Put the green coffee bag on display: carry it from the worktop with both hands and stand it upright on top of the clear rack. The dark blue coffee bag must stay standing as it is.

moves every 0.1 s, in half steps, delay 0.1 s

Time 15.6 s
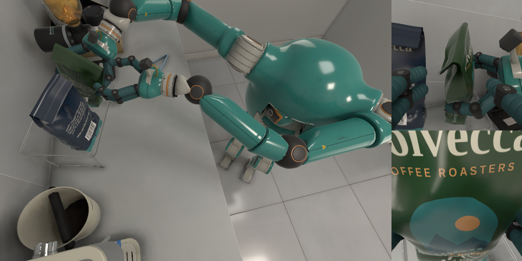C564 R422613343449542425416457533092t500442645i512552646m488550646e493621441 L450600335401501516516495599069t500544646i512458647m488458647e570625295

R474508508491502473500 L552500487
R476508509491502476500e492480490 L548500487
R479508508495502478500 L542500488
R481510507495502481500 L537500490
R484508504493502484500 L531498491
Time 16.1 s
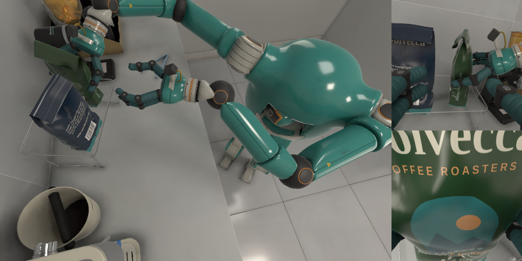C564 R415615346459548422409482537092t500442645i512552646m488550646e490617438 L464600332401501516516495599069t500544646i512458647m488457647e576632283

R485510505495502485500 L525500489
R488510504497500489500 L521500492
R491510504498500492500 L516500493
R493510503 L508500498
hold
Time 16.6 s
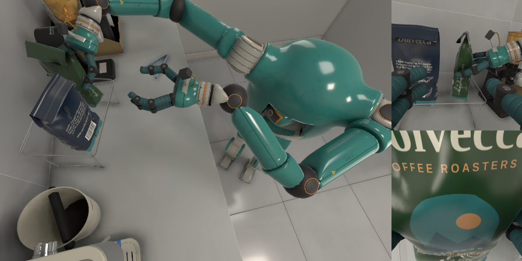C564 R412616347464548420408496539092t500442645i512552646m488550646e488616436 L471600329401501517516495599070t500544646i512458647m488457647e579635278

Rt500506501
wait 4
L497500501
hold
hold
Rm500495501
Rt500499501i500504501m500504501
Rt500484500i500519500m500520500
Rt500480497i500526496m500526497
